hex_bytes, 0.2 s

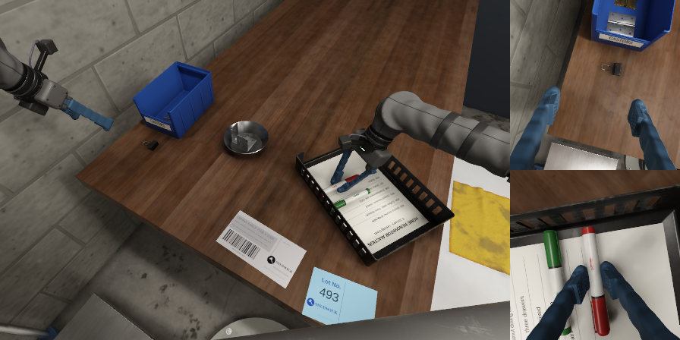R 244 633 419, -31 94 -15, -44 0 90, 15. L -426 468 514, 16 90 40, 92 1 -39, 90. Camera 1418, 0 80 59, 100 0 0

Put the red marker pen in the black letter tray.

800800800800800800C7A80080080080080080045A
